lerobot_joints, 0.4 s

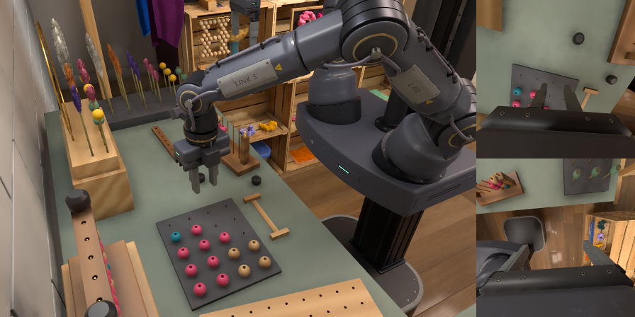R joints 15 -19 -13 116 -23 74 -23, 230 -403 252, 1 0 -100, 0 -100 0, 110. L joints -17 56 12 76 -32 62 -37, 531 0 84, 0 0 -100, -99 -17 0, 34. Torso joints 480. Base. Camera 737 580 612, -36 -72 -60, -90 44 1
{"right_j1.pos": 15.4, "right_j2.pos": -19.5, "right_j3.pos": -12.9, "right_j4.pos": 116.3, "right_j5.pos": -22.8, "right_j6.pos": 73.8, "right_j7.pos": -23.3, "right_grip.pos": 100, "left_j1.pos": -17.1, "left_j2.pos": 56.2, "left_j3.pos": 11.5, "left_j4.pos": 75.7, "left_j5.pos": -31.9, "left_j6.pos": 61.6, "left_j7.pos": -37.4, "left_grip.pos": 31, "t1.pos": 480.3, "forward.pos": 0.0, "left.pos": 0.0, "turn_left.pos": 0.0}

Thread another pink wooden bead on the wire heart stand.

{"right_j1.pos": 15.4, "right_j2.pos": -19.5, "right_j3.pos": -12.9, "right_j4.pos": 116.3, "right_j5.pos": -22.8, "right_j6.pos": 73.8, "right_j7.pos": -23.3, "right_grip.pos": 100, "left_j1.pos": -9.5, "left_j2.pos": 59.7, "left_j3.pos": 10.5, "left_j4.pos": 69.2, "left_j5.pos": -32.8, "left_j6.pos": 61.3, "left_j7.pos": -46.6, "left_grip.pos": 31, "t1.pos": 480.3, "forward.pos": 0.0, "left.pos": 0.0, "turn_left.pos": 0.0}
